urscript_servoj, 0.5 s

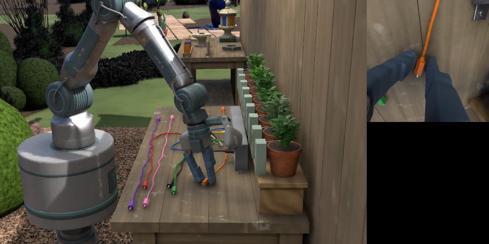R joints 36 31 108 5 27 76, 502 -332 15, 20 -10 -97, 88 -42 23, 22. Torso joints 106. Base. Camera 425 -1588 610, 0 95 -31, 100 -1 -3
servoj([0.6293, 0.5488, 1.8871, 0.0820, 0.4786, 1.3198])
rq_move(193)
set_torso([0.106])
set_base([0.000, 0.000, 0.0000])

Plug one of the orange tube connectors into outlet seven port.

servoj([0.6282, 0.5532, 1.8933, 0.0749, 0.4621, 1.3254])
rq_move(255)
set_base([0.000, 0.000, 0.0001])
